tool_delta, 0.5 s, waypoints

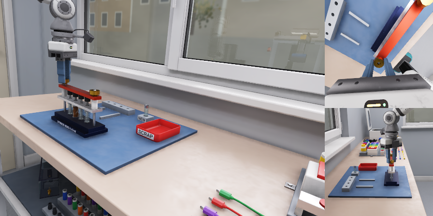R -325 126 733, 1 100 1, -1 1 -100, 29. Base. Camera 284, 3 26 97, 99 -10 0

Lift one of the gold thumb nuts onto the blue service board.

R500500498500500466471 B500500500
